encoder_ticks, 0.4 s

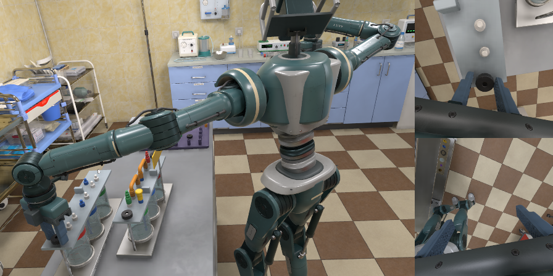R joints 30 107 -7 125 -63 100 -148, 281 -386 340, 0 0 -100, 0 -100 0, 110. L joints 76 111 -96 46 -73 80 55, 54 806 166, 0 0 -100, -84 -54 0, 37. Torso joints 482. Base. Camera -660 777 731, 75 -47 -46, -55 -83 -5
2391,3269,1970,3471,1326,3189,362,110,2910,3316,960,2570,1216,2961,2675,37,482,0,0,2048

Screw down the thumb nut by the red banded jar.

2391,3269,1970,3471,1327,3190,362,110,2858,3314,961,2565,1269,2943,3244,37,482,0,0,2048
